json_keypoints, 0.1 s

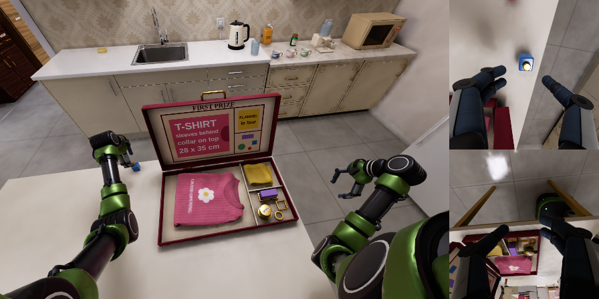R 428 -522 157, -2 26 -97, -100 -7 0, 50, tips 0 -34 146, 12 33 147, -12 34 147. L 715 419 106, 8 1 -100, 99 15 8, 59, tips 0 39 145, 12 -37 147, -12 -37 147. Base. Head -6 49. Camera 112 -8 819, 65 -6 -75, -10 -100 0
{"right": {"points": [429.8, -552.5, 273.0, 462.7, -519.0, 157.1, 392.5, -524.1, 157.1], "thumb": [0.0, -34.3, 145.8], "index": [11.5, 32.9, 146.7], "middle": [-11.5, 33.6, 147.1]}, "left": {"points": [705.3, 418.0, 226.0, 754.1, 424.7, 109.7, 676.4, 413.1, 103.2], "thumb": [0.0, 38.8, 145.3], "index": [11.5, -37.1, 146.5], "middle": [-11.5, -37.1, 146.8]}, "base": [0.0, 0.0, 0.000], "head": [-0.099, 0.851]}

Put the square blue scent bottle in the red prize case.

{"right": {"points": [429.9, -552.6, 273.0, 462.5, -519.0, 157.0, 392.6, -524.1, 157.1], "thumb": [0.0, -33.8, 145.8], "index": [11.5, 32.6, 146.6], "middle": [-11.5, 33.7, 147.1]}, "left": {"points": [715.8, 421.6, 213.2, 764.8, 428.7, 97.0, 686.9, 416.7, 90.3], "thumb": [0.0, 39.4, 145.3], "index": [11.5, -37.5, 146.6], "middle": [-11.5, -37.5, 146.8]}}
